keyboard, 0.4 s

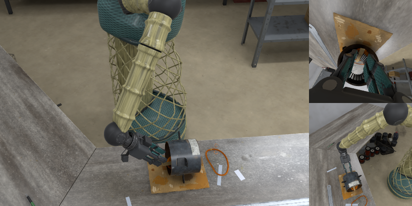R 25 1093 774, 67 74 10, -14 0 99, 30. Camera 1191, 1 71 70, 100 -1 0

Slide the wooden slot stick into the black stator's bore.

> a50 r43 s6
